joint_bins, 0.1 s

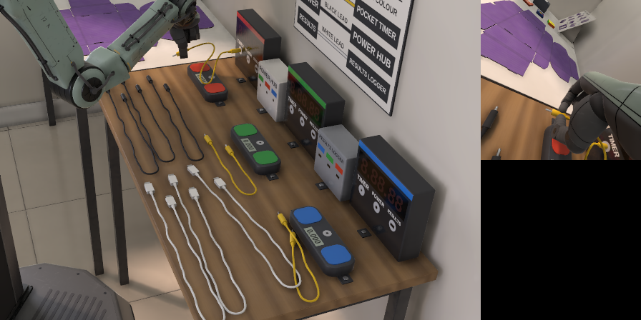R joints -61 17 97 23 -78 -44, 287 565 841, 11 13 -99, -26 96 9, 0, tips 23 43 128, 25 66 131, 8 54 76, -13 51 68. Torso joints 617. Base. Camera 747 -1124 1702, -14 81 -57, 98 19 4

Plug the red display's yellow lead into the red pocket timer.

124 119 138 111 146 120 0 128 130 126 128 126 126 128 128 128 128 128 128 128 128 128 128
